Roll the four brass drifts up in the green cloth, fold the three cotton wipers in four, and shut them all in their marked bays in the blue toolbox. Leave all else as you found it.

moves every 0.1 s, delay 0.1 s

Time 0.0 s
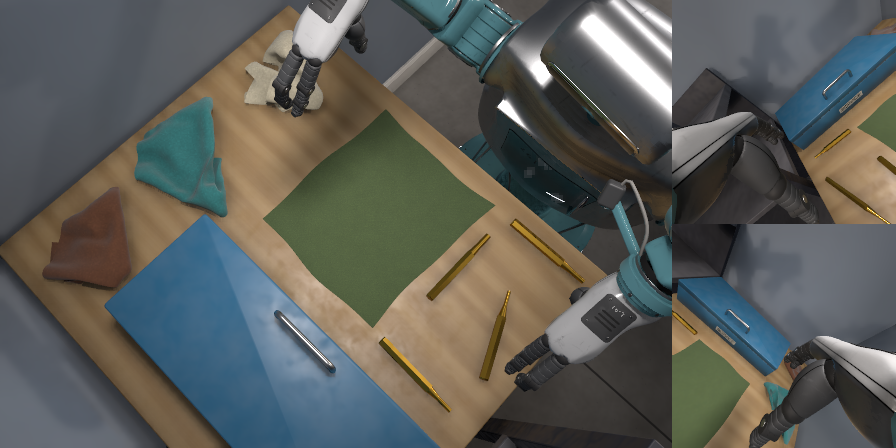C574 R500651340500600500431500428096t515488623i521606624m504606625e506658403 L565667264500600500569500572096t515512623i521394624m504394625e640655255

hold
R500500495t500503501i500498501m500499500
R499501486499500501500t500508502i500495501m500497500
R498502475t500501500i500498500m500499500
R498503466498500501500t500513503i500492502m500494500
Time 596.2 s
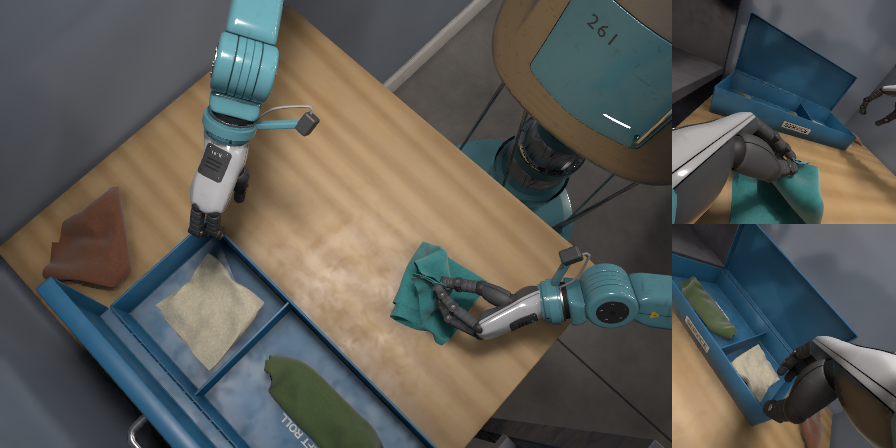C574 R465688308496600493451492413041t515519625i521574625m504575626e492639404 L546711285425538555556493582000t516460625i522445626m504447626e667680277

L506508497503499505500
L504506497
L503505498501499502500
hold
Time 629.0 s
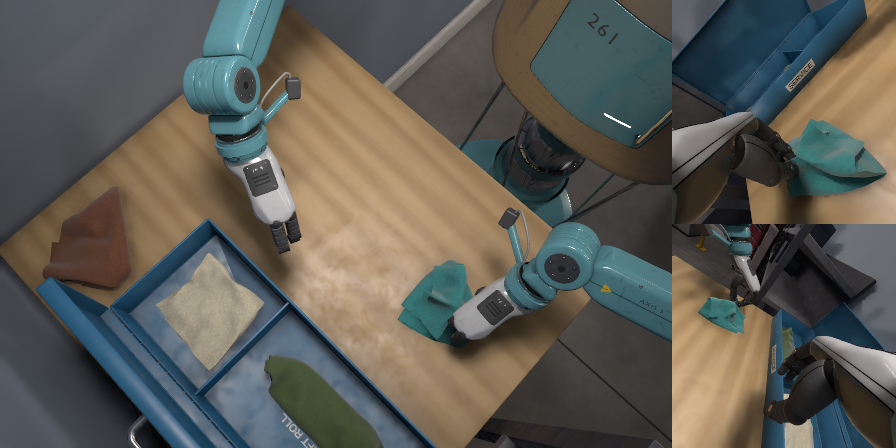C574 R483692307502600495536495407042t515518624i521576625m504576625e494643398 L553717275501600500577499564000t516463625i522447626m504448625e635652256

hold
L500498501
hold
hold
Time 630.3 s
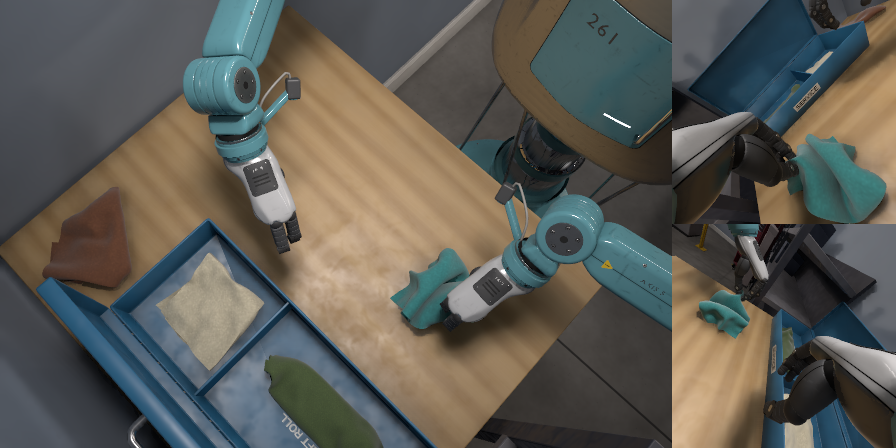C574 R484692307502600495536495407042t515518624i521576625m504576625e494643398 L547704279495600496576506564000t516463625i522447626m504448625e628648256

L490480509498500502500
L490480509497500503500
L490480508497500503500e487491502
L490480509498500502500e486490502
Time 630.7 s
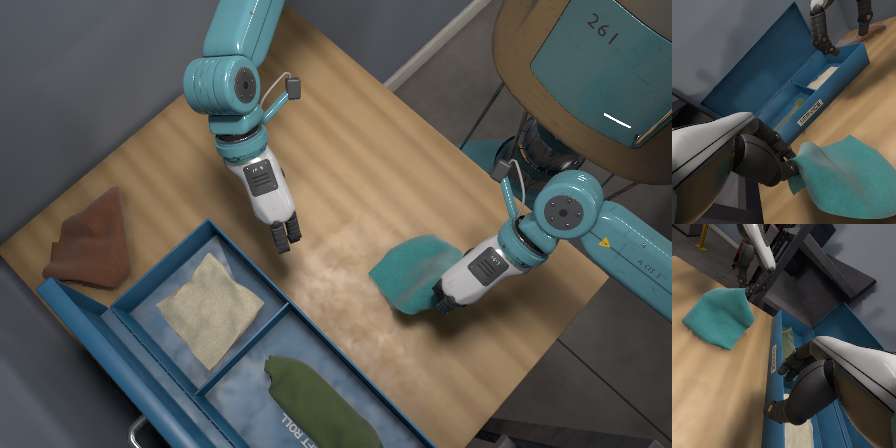C574 R483692307502600495536495407042t515518624i521576625m504576625e494643398 L542695283491599493576511564000t516463625i522447626m504448625e623646257

L490480509498500502500e487491503
L489481510498500503500
L489481509498500503500
L490481509498500503500
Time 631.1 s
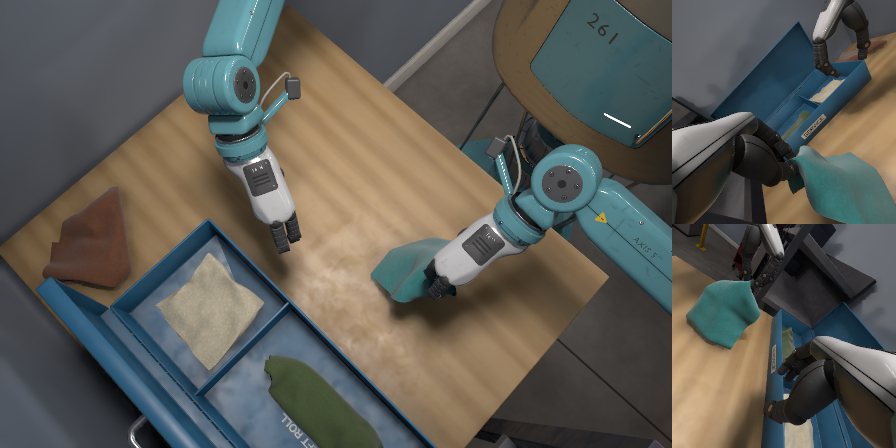C574 R483692307502600495536495407042t515518624i521576625m504576625e494643398 L538687287488599490575516564000t516463625i522447626m504448625e617643259

L490480509497500503500
L489480509497500503500
L489481510498500503500
L489481510498500502500
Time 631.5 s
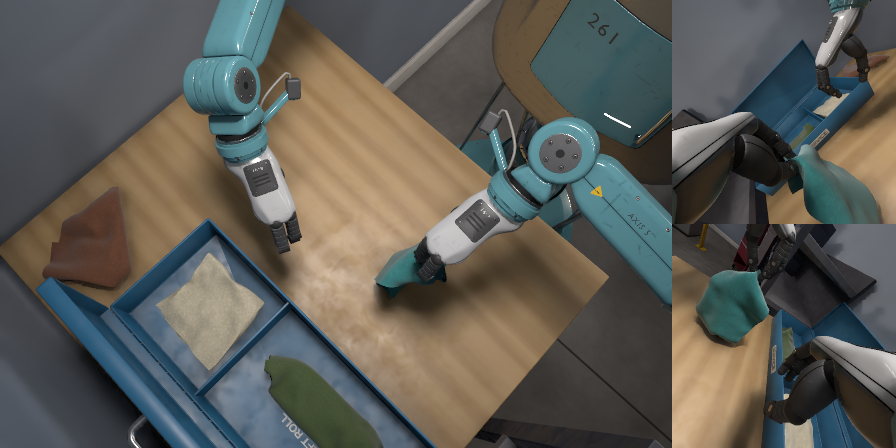C574 R483692307502600495536495407042t515518624i521576625m504576625e494643398 L533678290484598486575521563000t516463625i522447626m504448625e612640262

L489481510498500502500e485489507
L489481510497500503500e486488507
L489482510497500503500e487489507
L489482510498500503500
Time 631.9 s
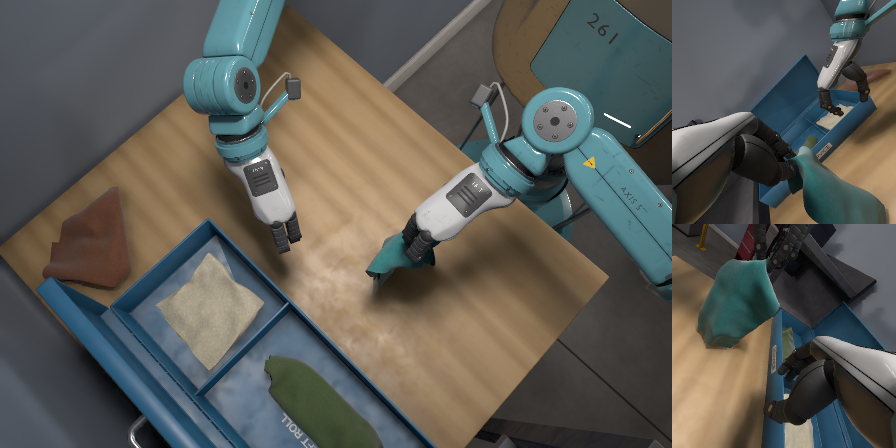C574 R483692307502600495536495407042t515518624i521576625m504576625e494643398 L528670295480596483574526562000t516462625i522447626m504448625e606635265

L490483510498500503500
L491485508
L494489506499500501500
L496493505499501501500
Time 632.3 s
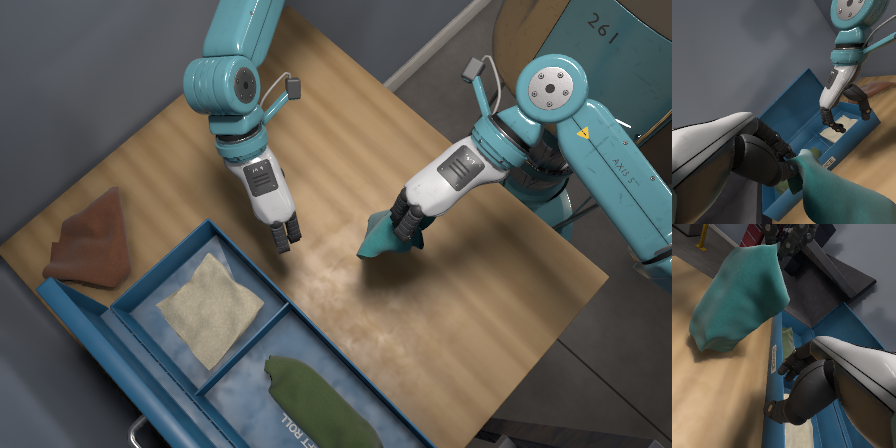C574 R483692307502600495536495407042t515518624i521576625m504576625e494643398 L524663298477595481573530562000t516462625i522447626m504448625e601632268

L498497502
L499499500500500501500
hold
hold
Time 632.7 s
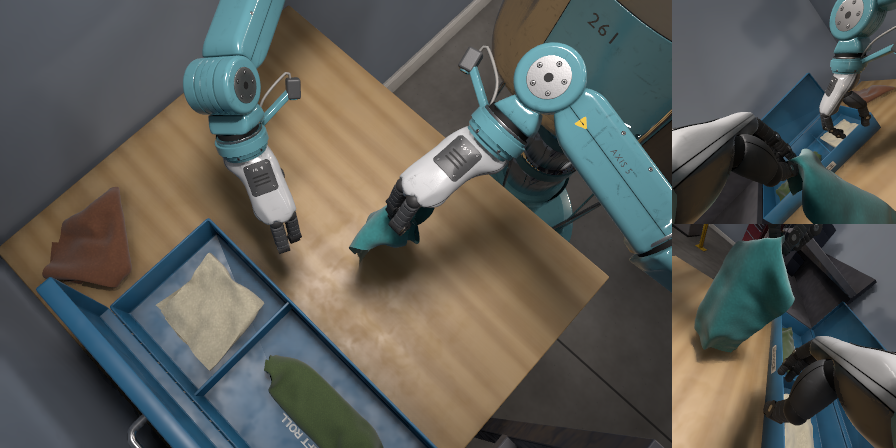C574 R483692307502600495536495407042t515518624i521576625m504576625e494643398 L523662299476595480573531561000t516462625i522447626m504448625e601632268

hold
hold
hold
hold
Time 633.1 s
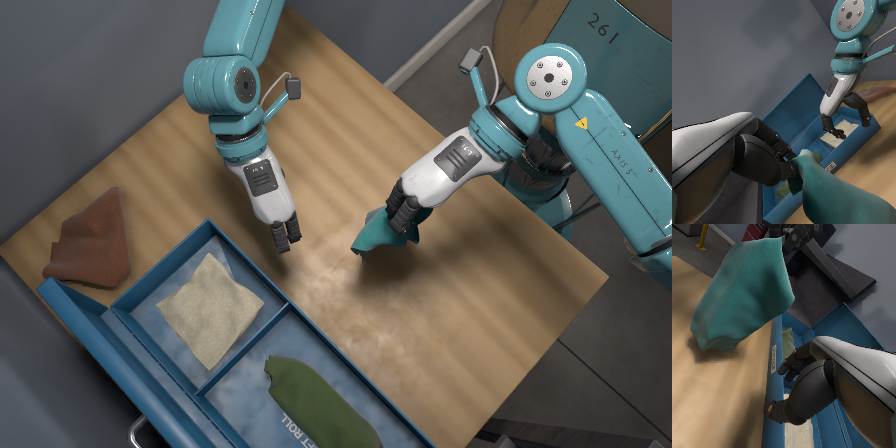C574 R483692307502600495536495407042t515518624i521576625m504576625e494643398 L523662299476595480573531561000t516462625i522447626m504448625e601632268

hold
hold
hold
hold
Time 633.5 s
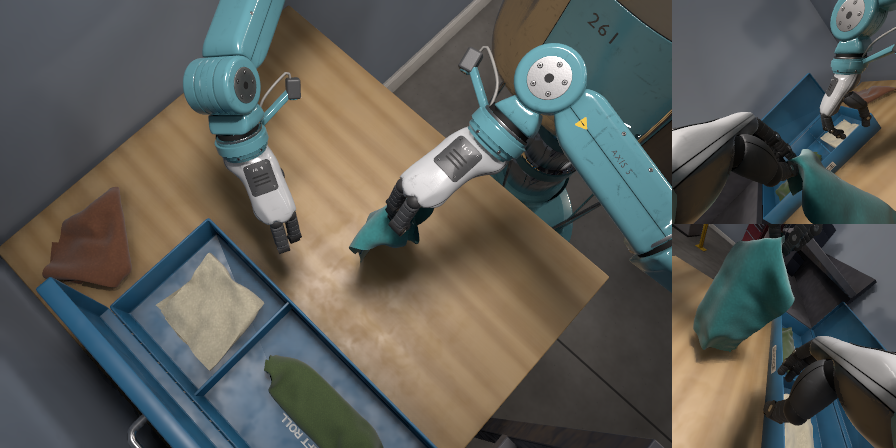C574 R483692307502600495536495407042t515518624i521576625m504576625e494643398 L523662299476595480573531561000t516462625i522447626m504448625e601632268

hold
hold
hold
hold
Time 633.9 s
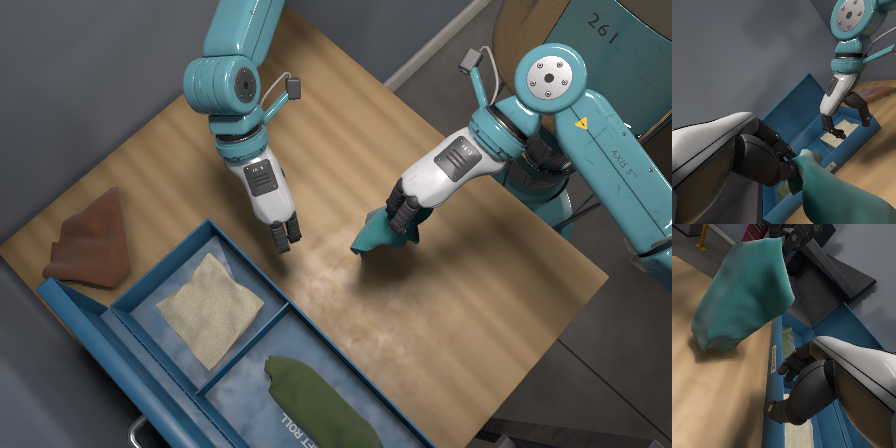C574 R483692307502600495536495407042t515518624i521576625m504576625e494643398 L523662299476595480573531561000t516462625i522447626m504448625e601632268

hold
hold
L500504500500499499500
L500508500501499497500
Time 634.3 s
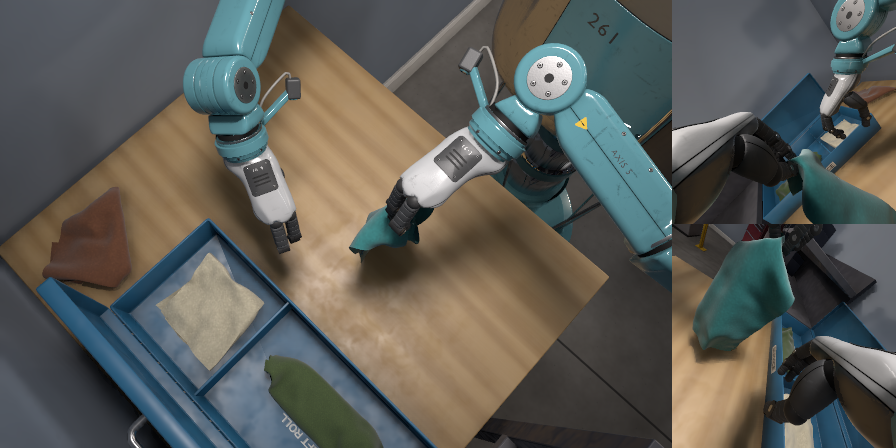C574 R483692307502600495536495407042t515518624i521576625m504576625e494643398 L523662299476595480573531561000t516462625i522447626m504448625e601632268

L500513499503498496500
L502516497504498496500
L504517495503498496500
L505516494502499497500
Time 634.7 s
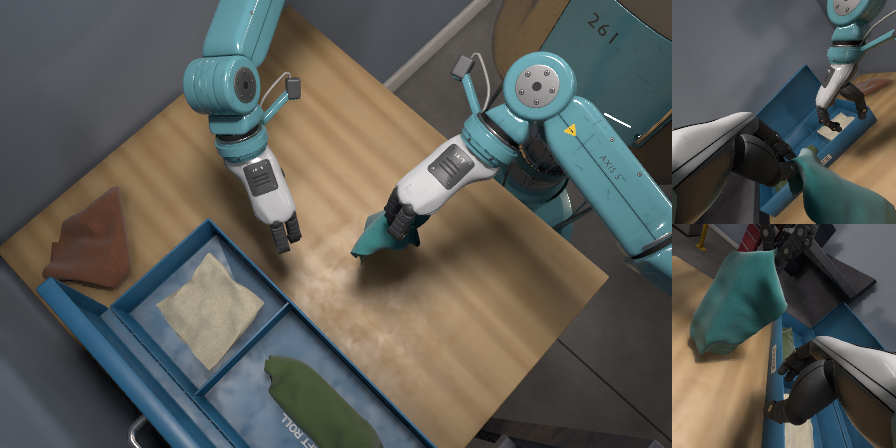C574 R483692307502600495536495407042t515518624i521576625m504576625e494643398 L524668298482597483572525564000t516462625i522447626m504448625e601636269

L507515493502499498500e507505495
L509514491502499498500e510504492
L510512490502499498500
L511512490502499498500
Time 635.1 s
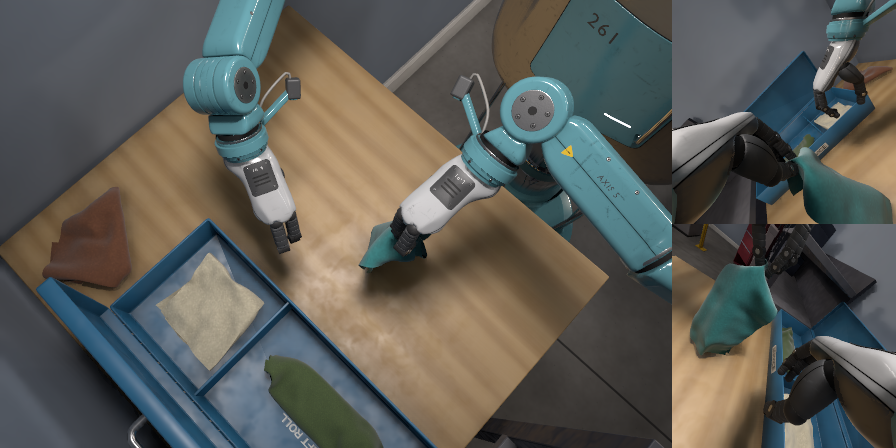C574 R483693307502600495536495407042t515518624i521576625m504576625e494643398 L527674295485598486572520566000t516462625i522447626m504448625e605638266

L511512491502500498500
L510512490502500498500
L510512490501499498500
L510512490501499499500
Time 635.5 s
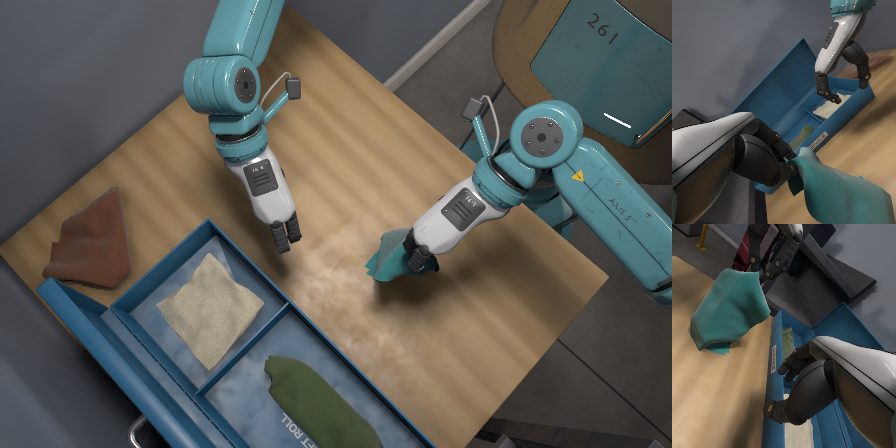C574 R484692307502600495536494407042t515518624i521576625m504576625e494643398 L532679291488599488572516567000t516462625i522447626m504448625e610641263

L510512491502499499500
L510513491502499498500
L510512490
L510512490501500498500
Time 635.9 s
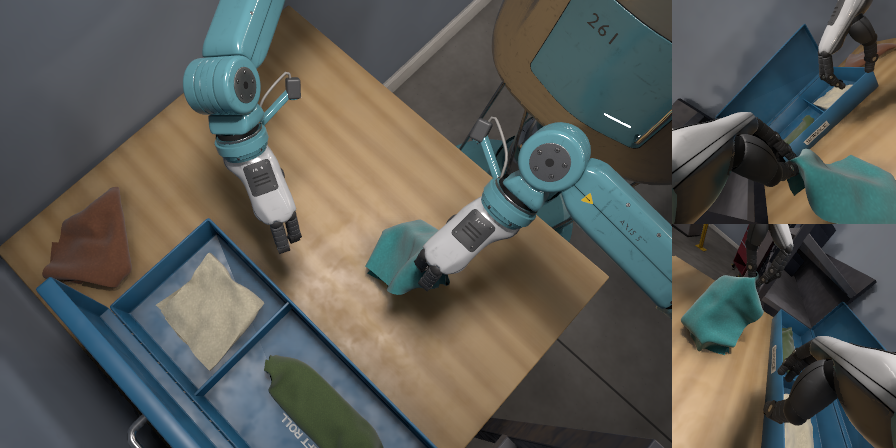C574 R484692307502600495536495407042t515518624i521576625m504576625e494643398 L536685287490599490572513569000t516462625i522447626m504448625e615643260

L511512490501499498500e513501493
L511512490501499499500
L510511490502499499500
L510512490
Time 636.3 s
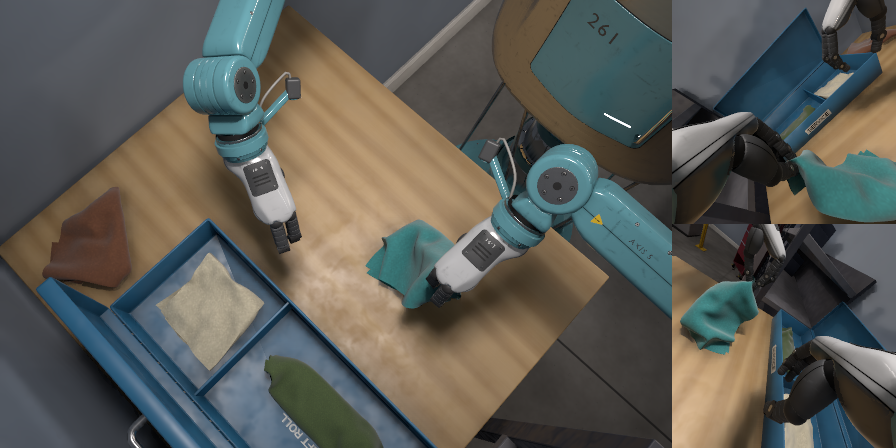C574 R483692307502600495536494407042t515518624i521576625m504576625e494643398 L541690283492599492571511569000t516463625i522447626m504448625e621644258

L510512490501500499500
L511512490501500499500
L511512490501499498500
L510512490
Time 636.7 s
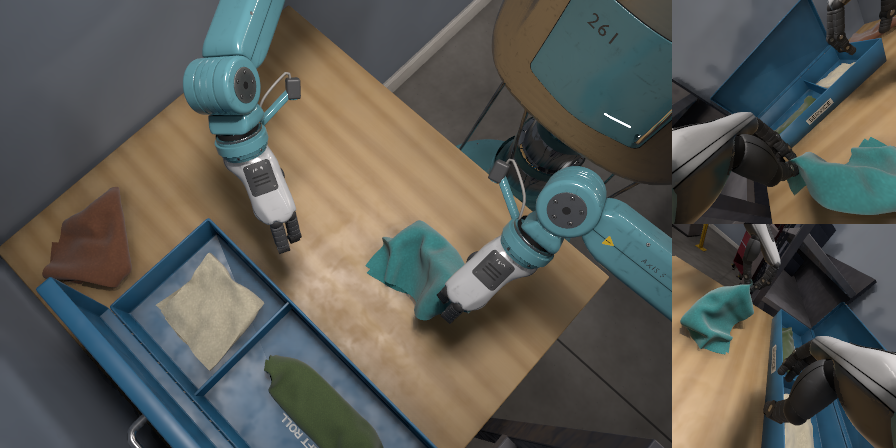C574 R484692307502600495536495407042t515518624i521576625m504576625e494643398 L545695279494600494571509570000t516463625i522447626m504448625e627646256

L510512490501499499500
L511511490502500499500
L511511490
L510512490501499499500e512500496
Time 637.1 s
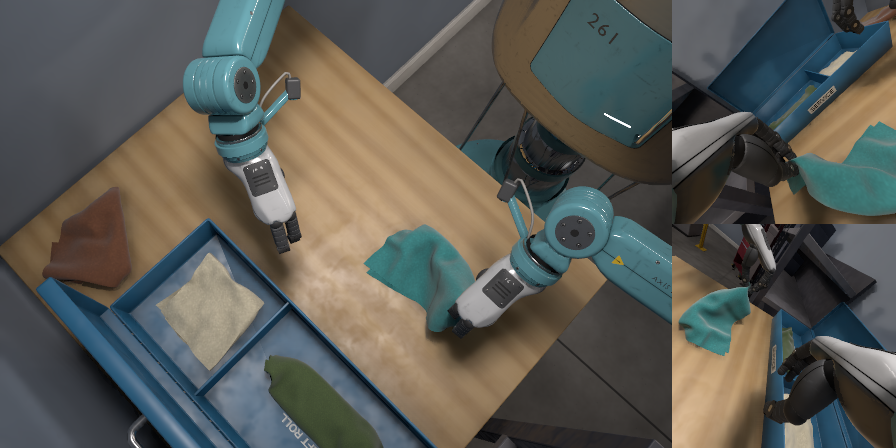C574 R483692307502600495536494407042t515518624i521576625m504576625e494643398 L550700274496600496571506571000t516463625i522447626m504448625e633648255

L510512490501499499500
L510512489501499499500
L511512490501500499500
L511511490501500499500
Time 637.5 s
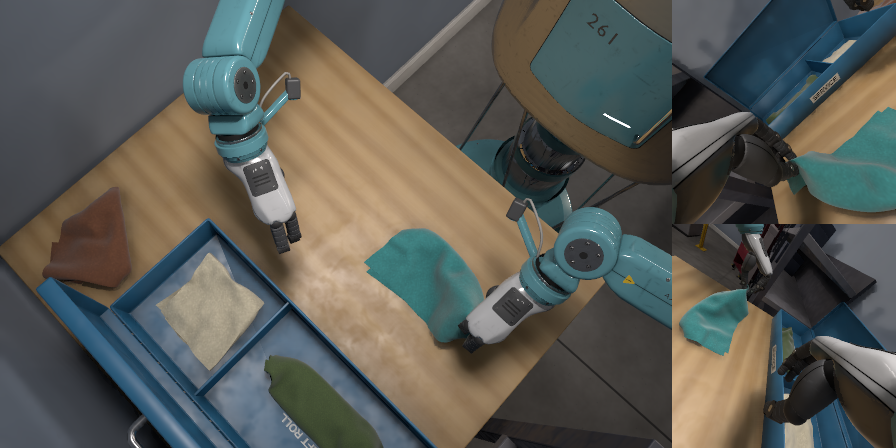C574 R483692307502600495536495407042t515518624i521576625m504576625e494643398 L554705270498600497570504571000t516463625i522447626m504448625e638648254

L511511490501500499500
L511512490
L511512490501499499500
L510511490
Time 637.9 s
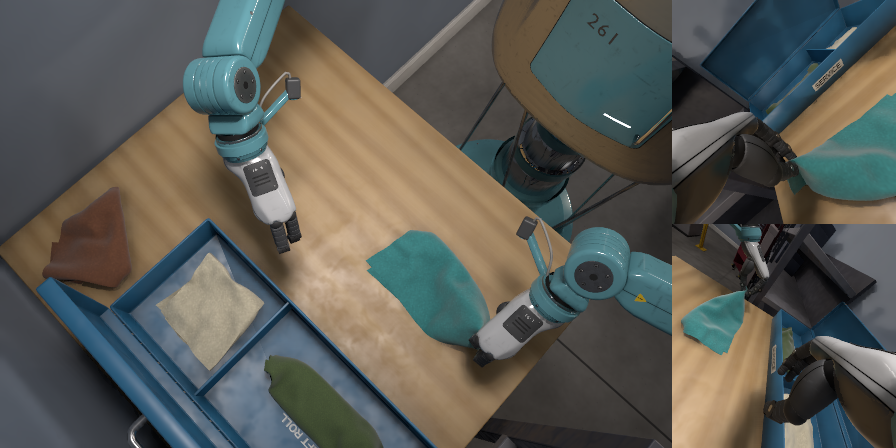C574 R483692307502600495536494407042t515518624i521576625m504576625e494643398 L559710266499600498570502571000t516463625i522447626m504448625e643649253

L510510491501500499500
L509509492
L506507494
L504505496
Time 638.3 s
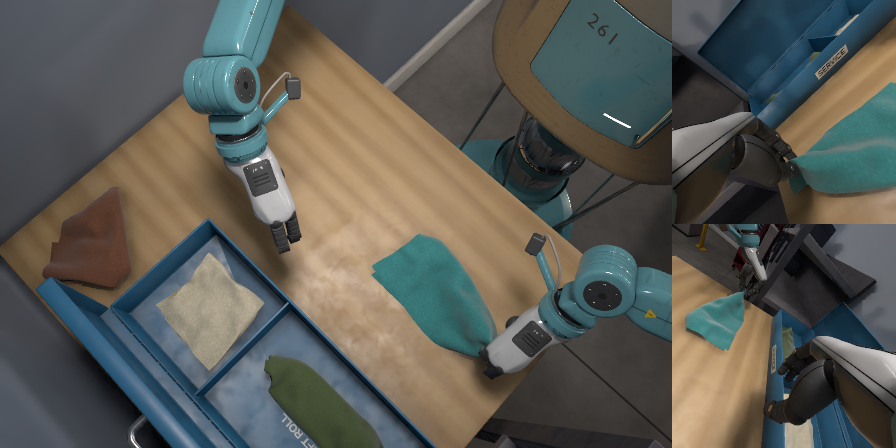C574 R483692307502600495536495407042t515518624i521576625m504576625e494643398 L563714262500600499570500572000t516463625i522447626m504448625e647650253

hold
L501501499
hold
hold
Lt501482494
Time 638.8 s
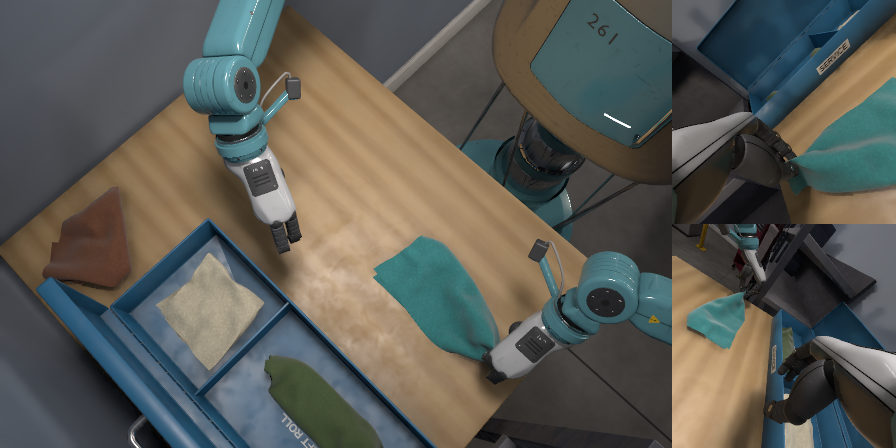C574 R483692307502600495536495407042t515518624i521576625m504576625e494643398 L564715261500600499570501572000t516463625i522447626m504448625e648650253

Lt500486496i498508497m500503499
L501501499501499500500t499497499i499499499m500496500
L501502499t499499499i499497499e500497499
L501502499t499506499i500491499m500490500
L501500499t499503500i500496500m500496500
Lt500508500i500493500m500493500
